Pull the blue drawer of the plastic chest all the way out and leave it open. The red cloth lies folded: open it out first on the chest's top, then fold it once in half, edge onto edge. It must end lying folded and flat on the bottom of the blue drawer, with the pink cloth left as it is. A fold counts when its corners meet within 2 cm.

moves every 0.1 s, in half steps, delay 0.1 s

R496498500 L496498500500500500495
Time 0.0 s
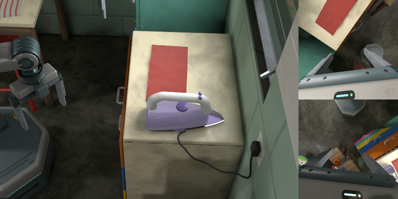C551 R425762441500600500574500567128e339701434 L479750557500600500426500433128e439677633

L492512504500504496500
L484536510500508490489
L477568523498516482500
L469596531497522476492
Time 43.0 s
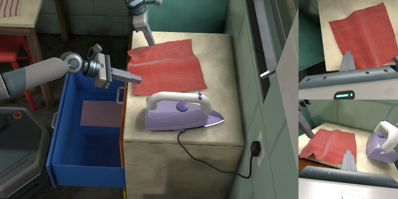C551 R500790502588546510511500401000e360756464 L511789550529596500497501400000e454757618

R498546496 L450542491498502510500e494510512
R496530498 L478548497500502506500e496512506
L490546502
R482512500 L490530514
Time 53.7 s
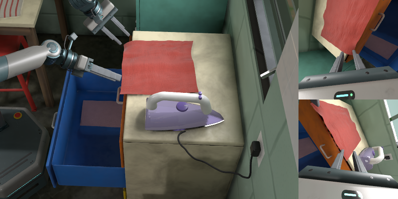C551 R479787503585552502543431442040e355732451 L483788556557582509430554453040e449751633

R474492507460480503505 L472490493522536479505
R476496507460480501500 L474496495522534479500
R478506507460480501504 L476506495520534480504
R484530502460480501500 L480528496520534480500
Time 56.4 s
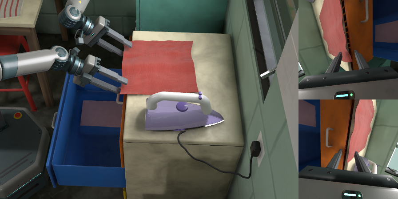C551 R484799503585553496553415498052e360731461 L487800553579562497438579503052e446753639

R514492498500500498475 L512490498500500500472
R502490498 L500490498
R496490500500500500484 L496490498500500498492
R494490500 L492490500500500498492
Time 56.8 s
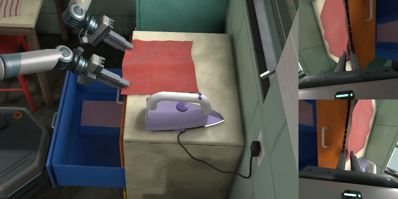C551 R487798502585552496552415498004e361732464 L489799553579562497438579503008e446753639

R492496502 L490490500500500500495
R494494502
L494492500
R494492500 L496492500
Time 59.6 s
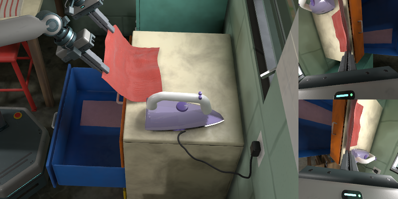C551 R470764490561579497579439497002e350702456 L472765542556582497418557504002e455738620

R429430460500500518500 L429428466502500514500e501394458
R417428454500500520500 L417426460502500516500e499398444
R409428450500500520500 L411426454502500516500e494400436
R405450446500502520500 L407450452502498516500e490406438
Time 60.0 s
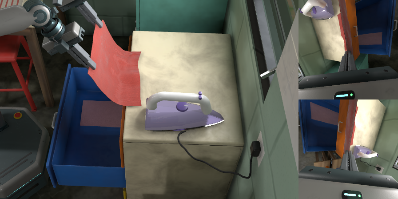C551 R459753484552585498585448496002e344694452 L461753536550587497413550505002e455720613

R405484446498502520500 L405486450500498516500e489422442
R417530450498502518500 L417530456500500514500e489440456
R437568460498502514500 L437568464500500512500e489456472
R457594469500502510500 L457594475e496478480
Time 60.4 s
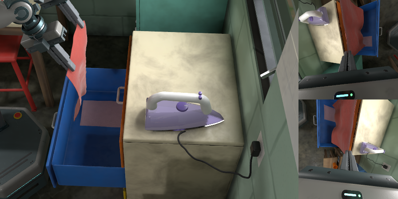C551 R443748475543590498590457496002e335690444 L446748527542591498409542504002e453705603

R469608477500502508500 L468606483500500506500e505508478
R473612479 L474610485500500506500e513530474
R476612481498500504500 L474612485500500506500
R475612479 L474612485
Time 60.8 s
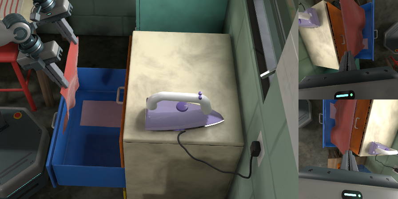C551 R438763471538592499592462495002e333696438 L440763524539592498408539504002e453704599

R476612481498500504500 L474612485500500504500
R475612479 L474612485500500504500
R476610481498502504500e508554482 L474612487e515556460
R478606483e506552484 L476606487500502504500e513554462
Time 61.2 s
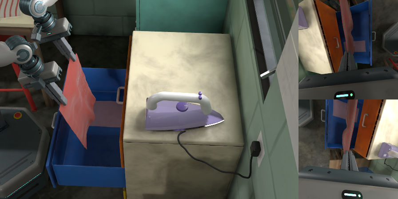C551 R433784468536593499593464496002e333705433 L436784520537593499407537504002e456712592

R480594484498502502500e506548488 L478594489500502504500e511550466
R484570486e506542490 L482572492
R488540490e504526494
R494516494e504512500 L490518500500500502500
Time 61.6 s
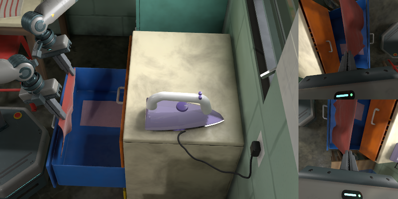C551 R430800466535594499594465496002e333713430 L433800518535594499406535505002e458720586

hold
hold
hold
hold
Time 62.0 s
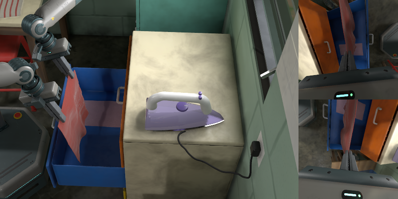C551 R430802465535594499594465496002e333713430 L432802518534594498406534505002e458721586

hold
hold
hold
hold
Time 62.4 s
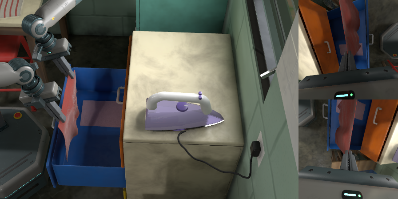C551 R430802465535594499594465496002e333713430 L433802518534594498406534505002e458721586

hold
hold
hold
hold
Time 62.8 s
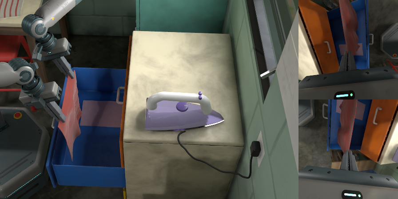C551 R430802465535594499594465496002e333713430 L432802518534594498406534505002e458721586

hold
hold
hold
hold
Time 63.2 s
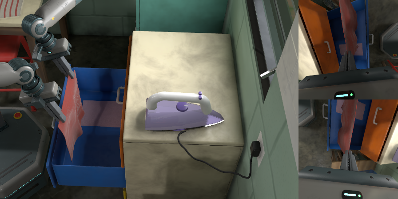C551 R430802465535594499594465496002e333713430 L432802518534594498406534505002e458721586

hold
hold
hold
R496504496 L496504502
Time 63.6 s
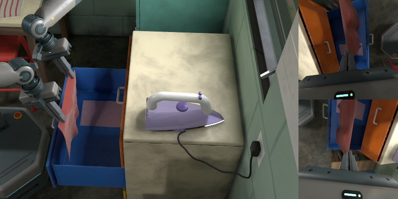C551 R430802465535594499594465496002e333713430 L432802518534594498406534505002e458721586

R496514496e504520502 L496514502e500516498
R496530496e504538502 L496530502e500534498
R498550496e504556502 L496550502e500552498
R498562496e506566502 L498562502e502564498
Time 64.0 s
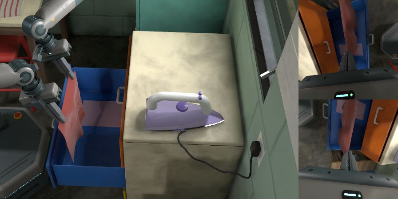C551 R430804465535594499594465496002e333715430 L432804518534594498406534505002e458723585

R498568496e506568502 L498568502e502568498
R498566496e506566502 L496566502e502566498
R496560498e506564502 L496562502e502564498
R496550498e504558502 L494550502e500556498
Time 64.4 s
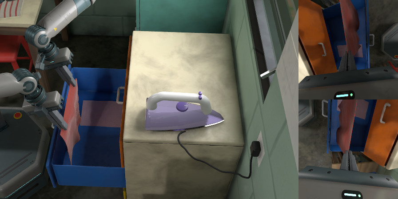C551 R430815465535594499594465496002e334726430 L433815518534594498406534505002e458733585

R498534498e502546502 L496534502e500544502
hold
hold
hold
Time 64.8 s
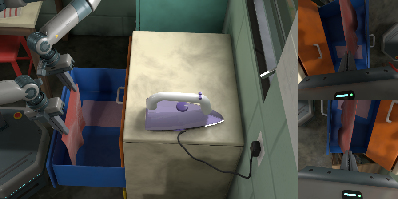C551 R430822465535594499594465496002e333733430 L433822518534594498406534505002e458741586

L496502502
R496502496
hold
L496502502
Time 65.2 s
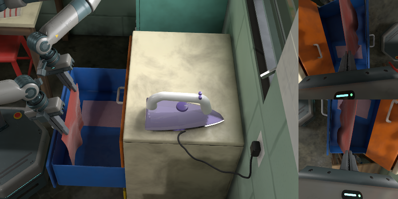C551 R430822465535594499594465496002e333733430 L433822518534594498406534505002e458741586

hold
hold
R510522494498500496500 L506522502500500496500
R522540491498500492500 L520540500500500490500
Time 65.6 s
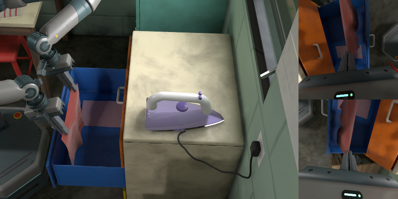C551 R430822465535594499594465496002e333733430 L433822518534594498406534505002e458741586

R542554491498502486500 L542554499500500484500
R560552489498502482500 L560552499500500480500
R578542490497502478500 L576542498499500478500
R588532490497502474500 L586532500499500476500
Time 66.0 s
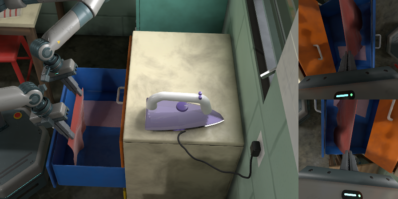C551 R436829464540591498591459496002e336740430 L439829517541591498409541504002e459746585

R594526490497502472500 L592528500499500474500e502520510
R596526490497502470500 L594526500499500472500
R596528490495502470500 L594528498499500470500
R594532490495502470500 L592532500499500470500
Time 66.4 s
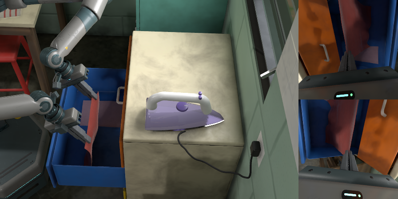C551 R452834464553585498584447496002e341749434 L455835516554584497416554504002e459749587

R582542492495500472500 L582544500499500472500
R570556492497500476500 L568558502499500476500
R554568493498502482500e525578537 L552570501500500480500e503548476
R542576493498502486500e523578539 L542578501502500484500
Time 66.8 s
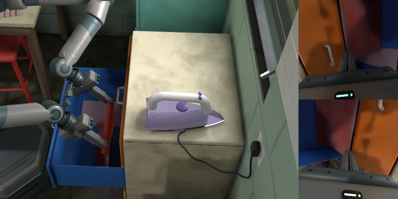C551 R467841463566575497575434497002e347760439 L470841516567574497426567503002e460755586

R536580493498502488500e523580543 L536582501502500486500
R532582493498502488500 L532582503500500486500e498566484
R530576495498502488500 L528576503500500488500e496576496
R524564495498502490500 L524566503500500490500
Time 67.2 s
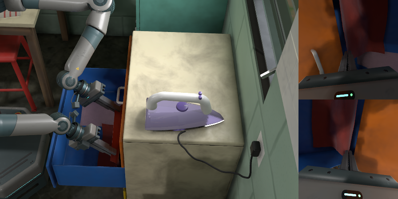C551 R475855462571571497571429497002e350773446 L477854515573568497432573503002e459763582

R514542496 L514546506
hold
L498508504500500498500
R496502496
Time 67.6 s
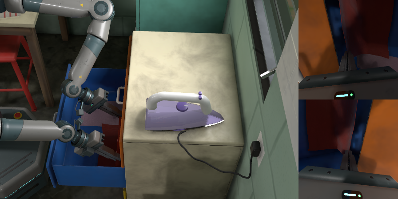C551 R478863462574568497568426497002e352782451 L481863515576565496435576503002e459771581

hold
hold
L496502506502500500500
hold
